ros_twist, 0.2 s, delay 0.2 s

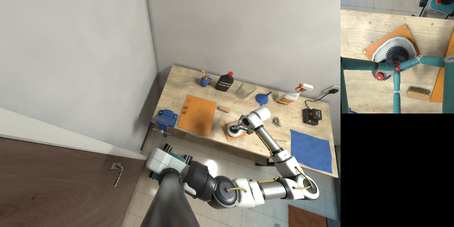R 504 -320 90, 0 0 -100, 26 97 0, 11, tips 0 -11 165, 11 6 167, -11 5 167. Base. Camera 26 15 1096, 32 17 -93, 46 -89 -1

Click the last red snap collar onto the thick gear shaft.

twist: {linear: {x: 0.000, y: 0.000, z: 0.000}, angular: {x: 0.00, y: 0.00, z: 0.00}}
gripper: {position: 0.000}
thumb: {thumb_x: 0.000, thumb_y: -0.037, thumb_z: 0.024}
index: {index_x: 0.047, index_y: 0.033, index_z: 0.035}
middle: {middle_x: -0.050, middle_y: 0.028, middle_z: 0.034}
cmd_vel: {linear: {x: 0.000, y: 0.000}, angular: {z: 0.00}}
